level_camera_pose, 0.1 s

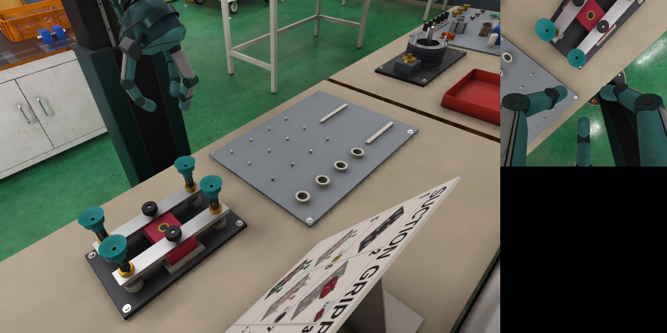R -156 269 501, 0 100 -1, -83 1 56, 50, tips 0 -33 153, 29 17 152, -29 17 152. Base. Camera 1350, -4 66 75, 100 6 0
R461567375500600499417501556050t500500500i500500500m500500500 B500500500

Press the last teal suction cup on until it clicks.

R460564378500600500422500563050t500500499
